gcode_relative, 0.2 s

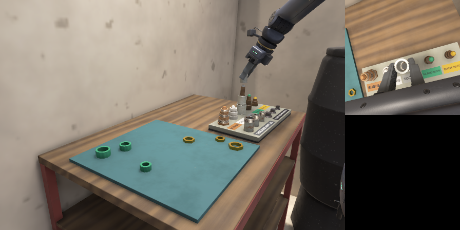R 539 -319 1002, 50 -2 -87, -5 -100 0, 26. Base. Camera 204 628 1168, 55 -77 -32, -81 -59 0

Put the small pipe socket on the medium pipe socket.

G91 G1 X0.1 Y0.3 Z-8.3 A0.0 B0.0 C0.0 S0.4
